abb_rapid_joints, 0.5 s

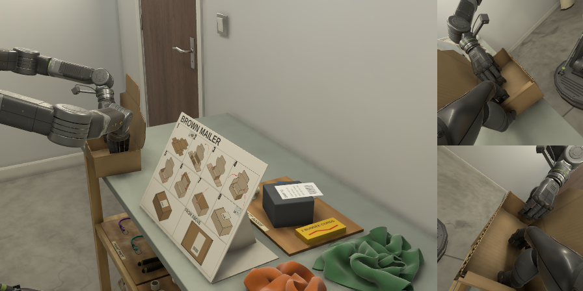R joints 73 35 -93 86 97 -43 -37, 481 -67 840, 0 0 -100, 21 98 0, 66, tips 15 8 124, 21 89 125, 4 88 125, -12 87 122, -27 88 109. L joints 73 31 -86 70 113 -63 -71, 502 96 861, 0 0 -100, 17 99 0, 3, tips 16 -40 122, 20 -58 125, 4 -58 124, -12 -58 120, -28 -57 109. Torso joints 327. Base. Camera 50 -1635 1571, 43 81 -39, 88 -47 -1
T_ROB_R: MoveAbsJ [72.6,35.0,-93.1,85.7,97.4,-42.9,-36.7], vmax, fine, tool0;
T_ROB_R: g_MoveTo 65.8;
T_ROB_R: Set_thumb [15.0,7.6,124.2];
T_ROB_R: Set_index [21.0,88.8,125.1];
T_ROB_R: Set_middle [3.9,87.9,124.9];
T_ROB_R: Set_ring [-12.1,86.8,121.8];
T_ROB_R: Set_little [-27.2,88.3,109.1];
T_ROB_L: MoveAbsJ [72.9,30.7,-86.4,70.1,112.6,-63.3,-71.2], vmax, fine, tool0;
T_ROB_L: g_MoveTo 3.5;
T_ROB_L: Set_thumb [15.7,-39.7,121.9];
T_ROB_L: Set_index [20.4,-58.2,125.2];
T_ROB_L: Set_middle [4.2,-58.0,124.4];
T_ROB_L: Set_ring [-12.1,-58.0,120.4];
T_ROB_L: Set_little [-27.8,-56.8,108.8];
Set_torso [326.7];
Set_base [0.0,0.0,0.0];

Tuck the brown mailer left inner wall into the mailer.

T_ROB_R: MoveAbsJ [86.8,37.3,-96.4,100.8,86.1,-49.9,-1.6], vmax, fine, tool0;
T_ROB_R: g_MoveTo 68.4;
T_ROB_R: Set_thumb [15.1,6.1,124.1];
T_ROB_R: Set_index [21.0,89.1,125.2];
T_ROB_R: Set_middle [3.9,89.2,125.6];
T_ROB_R: Set_ring [-12.1,88.8,121.7];
T_ROB_R: Set_little [-27.0,88.5,109.1];
T_ROB_L: MoveAbsJ [72.8,30.7,-86.5,70.2,112.4,-63.1,-71.1], vmax, fine, tool0;
T_ROB_L: g_MoveTo 0.0;
T_ROB_L: Set_thumb [18.7,-65.5,108.7];
T_ROB_L: Set_index [19.8,-40.6,117.9];
T_ROB_L: Set_middle [4.7,-50.9,120.9];
T_ROB_L: Set_ring [-11.8,-57.0,120.2];
T_ROB_L: Set_little [-27.4,-56.1,108.9];
